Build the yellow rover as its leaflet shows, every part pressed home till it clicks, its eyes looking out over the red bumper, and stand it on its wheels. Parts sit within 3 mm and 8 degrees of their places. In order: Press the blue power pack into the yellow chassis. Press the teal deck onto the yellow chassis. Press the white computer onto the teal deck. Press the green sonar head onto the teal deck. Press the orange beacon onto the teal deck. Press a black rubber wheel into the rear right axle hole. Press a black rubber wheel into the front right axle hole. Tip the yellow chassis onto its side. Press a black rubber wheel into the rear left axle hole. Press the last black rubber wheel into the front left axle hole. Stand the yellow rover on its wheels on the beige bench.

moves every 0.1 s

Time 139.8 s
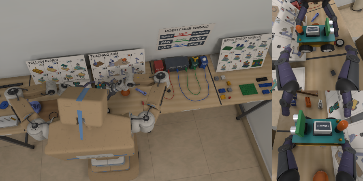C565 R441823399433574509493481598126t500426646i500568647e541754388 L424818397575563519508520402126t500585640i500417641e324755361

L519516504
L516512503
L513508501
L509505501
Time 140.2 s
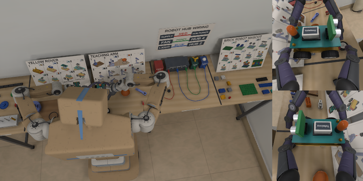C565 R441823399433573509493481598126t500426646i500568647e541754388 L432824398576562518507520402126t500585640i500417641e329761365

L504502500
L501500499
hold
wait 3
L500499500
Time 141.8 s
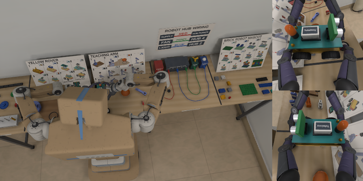C565 R441823399433573509493481598126t500426646i500568647e541754388 L432825399576562519508520402126t500578644i500422644e330761365

Lt500503499
Lt500501499i500501500
Lt500491503i500515505
Lt500475507i500539507
Lt500460507i500562503
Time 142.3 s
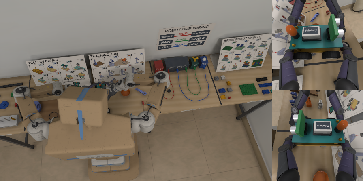C565 R441823399433574509493482598126t500426646i500568647e541754388 L432825399576562519508520402126t500573646i500430647e330761365

Lt500458505i500565499
Lt500453504i500569495
Lt500452503i500570495
R500498499
Lt500453503
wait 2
Rt500524506i500464504
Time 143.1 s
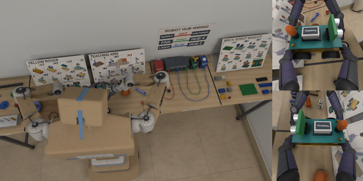C565 R441823399433574509493481598126t500426646i500568647e541754388 L432825399576562519507520402126t500572646i500429646e330761365

Rt500499500i500500501
R502497499t500498500i500502500
R503495498t500497499i500504500
R508492498t500492495i500511495
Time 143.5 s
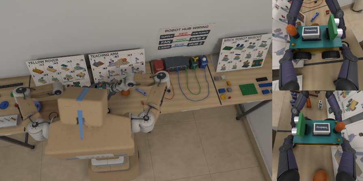C565 R442822399433573509493481598126t500423645i500572647e541753388 L432825399576562519507520402126t500572646i500429647e330762365

R513487497t500489493i500515492
R520478496t500492494i500512493
R527470496
R535463498e533472483
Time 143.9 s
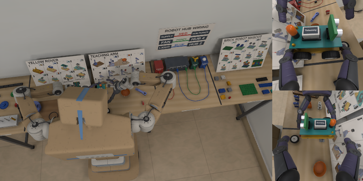C565 R451813398433573510494481598126t500413639i500584640e550748384 L432825399576562519507520402126t500572646i500429647e330762365

R541459500 L500497498501500500500
R544456503t500501501 L501497496506505502500
R544456505 L502498494512511504500
R544457507 L503499491518517506500e504492505
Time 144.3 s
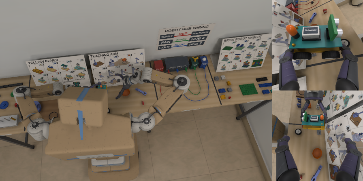C565 R469795400432573510494481598126t500414639i500585640e565737372 L433825397576563518497531405126t500572646i500429647e330761366

R541461506 L503500489522522507500e505491506
R537463506 L504499486528528508500e506490507
R533467505 L504500484531532509500
R528471504 L504499484533534509500
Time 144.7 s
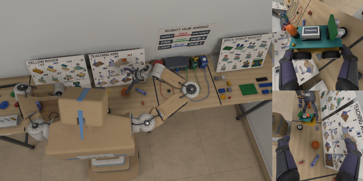C565 R484781403432573510494481598126t500414639i500585640e574733361 L434826392574566513457562434126t500572646i500430647e332757368

R524475503 L504500483533535509500
R520479503 L504500483533536508500
R516483502 L504500483532536507500e509491507
R512487501 L504500483532536506500e511489508
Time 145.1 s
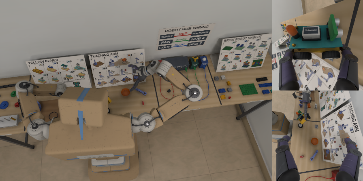C565 R492774404432573510494481598126t500414639i500585640e576731356 L437827385572569507431573498126t500572646i500430647e336754371

R508490500 L504500484532536505500
L504501484532537505500
L504500483532538504500
L504501484530536503500
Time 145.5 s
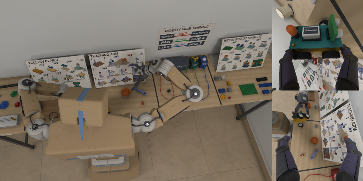C565 R494772404433573509494481598126t500414639i500585640e577730355 L439828378570571501444554563126t500572646i500430647e340751373

R499498499 L504500484529535502500e513490507
L504500486526532502500e513490507
L503500486525531501500
L502500488521527501500
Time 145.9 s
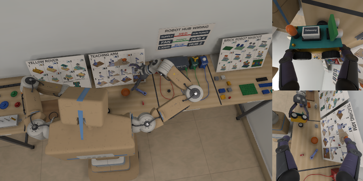C565 R494772405433573509494481598126t500414639i500585640e577730355 L440829374569573497476527593126t500572646i500430647e344748376

L502499490518523500500
L501499492514518500500
L501500492511515500500
L500499494508511500500
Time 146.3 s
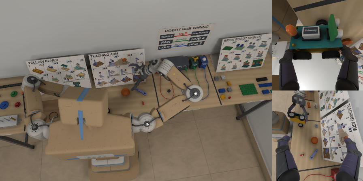C565 R494772405433573509494481598126t500414639i500585640e577730355 L441830370567574493506504600126t500572646i500430647e347747377

L500499496506507500500
L499499498503504500500
L499499498
hold
hold
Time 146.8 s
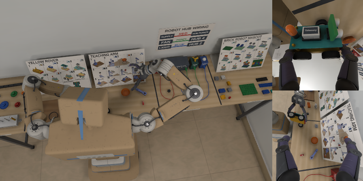C565 R494772405433573509494481598126t500414639i500585640e577730355 L441830369567574493511500599126t500572646i500430647e347747377

hold
hold
hold
R498499499 L498497499
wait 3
L501499494
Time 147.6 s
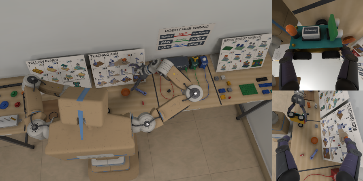C565 R493772405433573509493481598126t500414639i500585640e577730355 L441830369567574493511500599126t500572646i500430647e347747377

L502501489
L503503487e505504502
L502504489e503503502
L501504494e503504501
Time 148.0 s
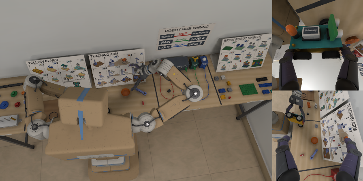C565 R493772405433573509494481598126t500414639i500585640e577730355 L443831365567574493511500599126t500572646i500430647e349749378

L499505497
L498505499
L498504499e498509498
L499503499e494511497
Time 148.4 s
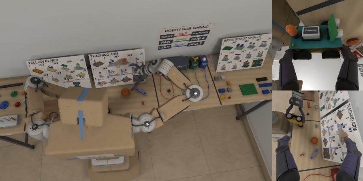C565 R493772405433573509494481598126t500414639i500585640e577730355 L442834365567574493511500599126t500572646i500430647e349752378

L499504499
L499505499
L499507499
L499507499
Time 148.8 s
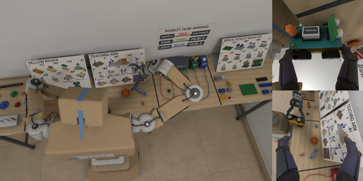C565 R493772405433573509494481598126t500414639i500585640e577730355 L443837365567574493511500599126t500572646i500430647e348756377

L499507499
L498508499
L498510499t500454504i500571495
hold
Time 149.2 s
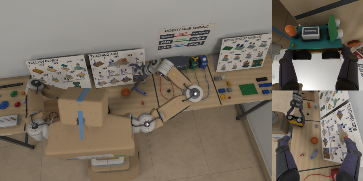C565 R493772404433573510494481598126t500414639i500585640e577730355 L443838365568573494511499599126t500572646i500430646e348757376

Lt500452503i500570495
L499508500
hold
hold
L499493499500500500500
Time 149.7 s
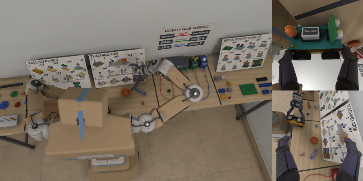C565 R493772405433573509494481598126t500414639i500585640e577730356 L443838365568573494511499599126t500571646i500429646e348757376

L497478500
L491465504500498500500
L478461509500496501500
R498498497 L463465516500494501500e464464483
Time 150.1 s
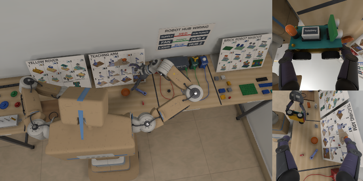C565 R494772405433573509494481598126t500414639i500585640e577730355 L437826368567574497507498600126t500571646i500429646e342748375

L452469522500492501500e458467473
L446471526500491501500e454469465
L445470526500491501500
L445470526501490501500
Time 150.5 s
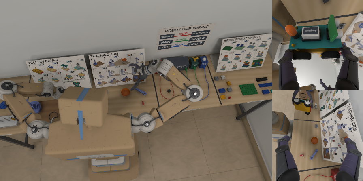C565 R493772405433573509494481598126t500414639i500585640e577730355 L415814379566575506494498600126t500571646i500429646e324736362

L446471525501490501500e465493455
L446472526500491501500e471496458
L445471527500490501500e477495461
L446470527501490501500e483493466
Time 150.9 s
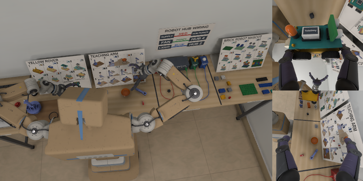C565 R493772405433573509493481598126t500414639i500585640e577730355 L393803390564575515480497598126t500571646i500429646e311733344

R500499499 L446471527501490500500e488495471
L447471526501491500500
L448472525501491500500
L453474523501491500500
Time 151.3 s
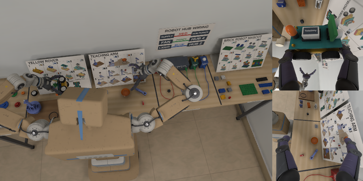C565 R493772405433573509493481598126t500414639i500585640e577730355 L372793401562575524468496595126t500571646i500429646e307732333

L459477520500492500500
L464479517500493500500
L469482515501494500500
L475485512501495500500
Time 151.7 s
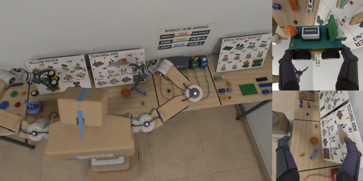C565 R493772405433573509494481598126t500414639i500585640e577730355 L358786409560574530459496591126t500571646i500429646e306731331

L480487509501496500500
L485489507
L490492504500498500500
L495495502
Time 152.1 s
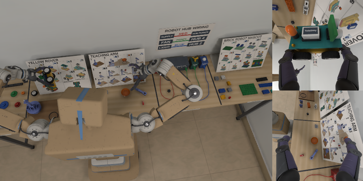C565 R493772405433573509494481598126t500414639i500585640e577730355 L352783412560574532456496590126t500571646i500429646e307730331

hold
hold
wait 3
L502498499
hold
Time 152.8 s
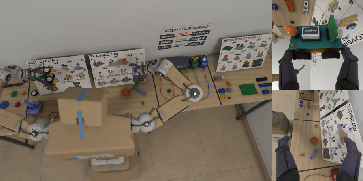C565 R493772405433573509494481598126t500414639i500585640e577730355 L352783412559574532456496590126t500571646i500429646e307730331

hold
hold
B500501500
B500506500
B498517499
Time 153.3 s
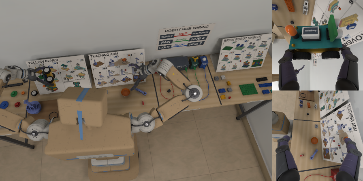C565 R492772405433573509494481598126t500414639i500585640e576730355 L352783412559574532456496590126t500571646i500429646e306730331

L499498498 B497529497
B496540496
B495549496
B494556495
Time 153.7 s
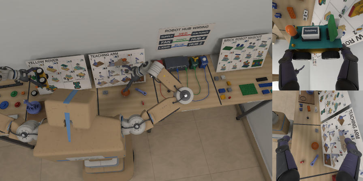C565 R478772401433573510494481598126t500414639i500585640e561730352 L338783410560574532456496590126t500571646i500429646e291730330

B493561495
B493563495
B493564495
B494560495
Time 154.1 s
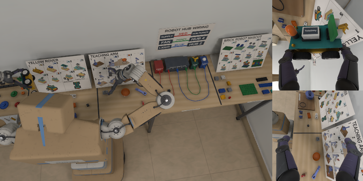C565 R454772396433573511496481598126t500414639i500585640e537730345 L314783407560574531458496591126t500571646i500429646e266730328

B494557495
B495548496
B496536497
B497525498
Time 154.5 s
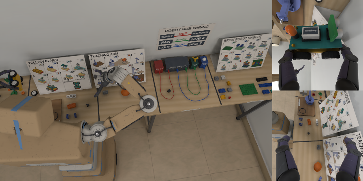C565 R435772393433574512497481598126t500414639i500585640e517730340 L295783405561573530459496591126t500571646i500429646e247730326

B498514498
hold
hold
hold
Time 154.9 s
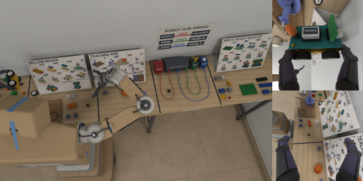C565 R432772392433573512498482598126t500414639i500585640e514730339 L292783405561574530459496591126t500571646i500429646e243730326

hold
L499507501
L501517504
L501529507
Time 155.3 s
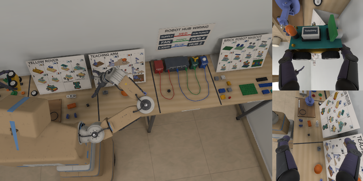C565 R432772392433573512497481598126t500414639i500585640e514730339 L292786406561574530459496591126t500571646i500429646e243731327

L501537509
L501545510
L501548511
L500546511
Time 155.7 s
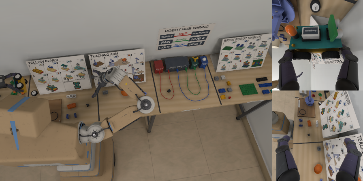C565 R432772392433573512497481598126t500414639i500585640e514730339 L293802410561574530460497591126t500571646i500429646e245737333

L500543510
L501536509
L501531507
L501526506
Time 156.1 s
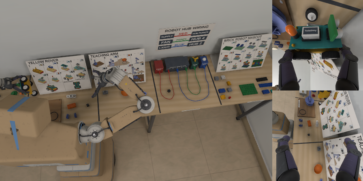C565 R432772392433573512497481598126t500414639i500585640e514730339 L293821415561574529460497591126t500571646i500429646e248744340

L500520504
L500514503500500500500
L500509501
L501503501
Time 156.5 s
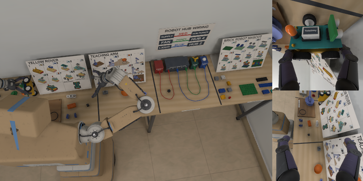C565 R432772392433573512497481598126t500414639i500585640e514730339 L293829417561573529460497592126t500571646i500429646e251748344

L501500499
hold
L500498499
hold
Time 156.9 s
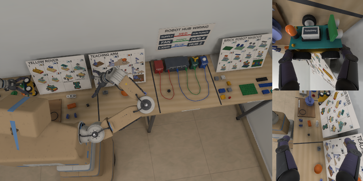C565 R432772392433573512497481598126t500414639i500585640e514730339 L293830417561574529460497591126t500571646i500429646e251748344

hold
L496498502
L492499505
L490502506
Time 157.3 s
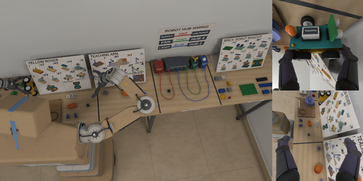C565 R432772392433573512497481598126t500414639i500585640e514730339 L291830418561573529460497591126t500571646i500429646e252749345

L493504505
L496504502
L498504500
L500504498
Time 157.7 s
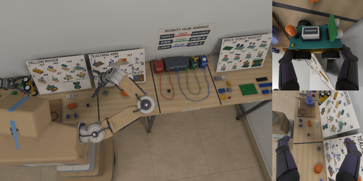C565 R432772392433573512497481598126t500414639i500585640e514730339 L289832420561573529460497592126t500571646i500429646e253751347

L501503498
L501503499
R501499499 L500503499
L500505499
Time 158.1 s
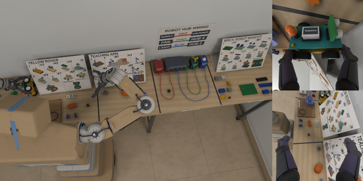C565 R432772392433573512497481598126t500414639i500585640e514730339 L289835420561574529460497592126t500571646i500429646e254752348

L500506499
L500506499
L500506498
L500507498
